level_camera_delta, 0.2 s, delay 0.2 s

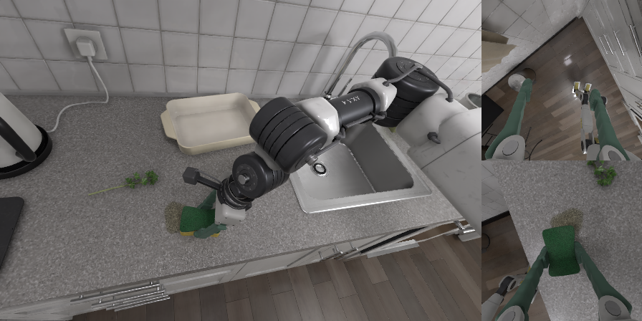R 5 528 202, -34 94 -1, -1 0 100, 48. L -239 326 -374, 0 100 0, 54 0 84, 124. Camera 1484, 15 79 59, 98 -18 0

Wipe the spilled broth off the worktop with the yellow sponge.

R442505444500506501498 L500501500500500500500
